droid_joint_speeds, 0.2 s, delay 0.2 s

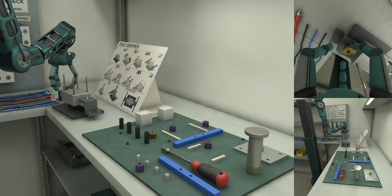R joints -16 8 107 36 -94 125, 411 161 94, 0 0 -100, -16 -99 0, 60, tips 0 -38 152, 33 19 152, -33 19 152. Torso joints 805. Base. Camera -260 -924 361, 72 64 -26, 66 -75 0

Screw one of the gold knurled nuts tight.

[-0.02, -0.12, 0.16, -0.01, -0.02, 0.04, 0.59, 0.000, 0.000, 0.000, 0.000, 0.000, 0.000, 0.000, 0.000, 0.000, 0.000, 0.000, 0.000, 0.00]
